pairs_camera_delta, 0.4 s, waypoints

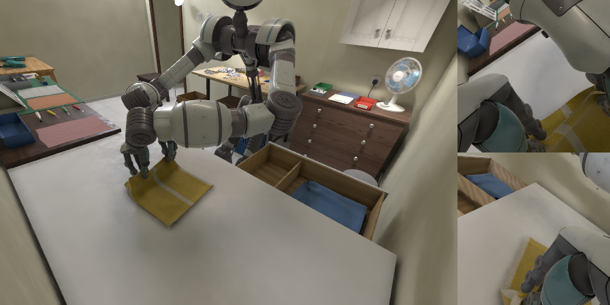R -246 16 859, 0 85 53, 81 32 -50, 0, tips 20 43 153, 34 60 154, 5 62 154. L -329 74 767, -1 86 51, 81 31 -50, 0, tips 22 -40 153, 33 -60 154, 6 -58 153. Base. Camera 736, 5 -83 -55

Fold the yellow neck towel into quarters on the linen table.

R: position x=-16 y=+2 z=+15 rotation rx=-1.9 ry=+1.5 rz=-2.5 thumb thumb_x=+5 thumb_y=+27 thumb_z=-9 index index_x=-5 index_y=-16 index_z=-7 middle middle_x=+1 middle_y=-9 middle_z=-5 | L: position x=-21 y=+7 z=+22 rotation rx=-2.0 ry=+1.1 rz=-2.1 thumb thumb_x=+2 thumb_y=-27 thumb_z=-9 index index_x=-5 index_y=+17 index_z=-8 middle middle_x=+1 middle_y=+6 middle_z=-3 | base forward=+0 left=+0 turn_left=+0.0
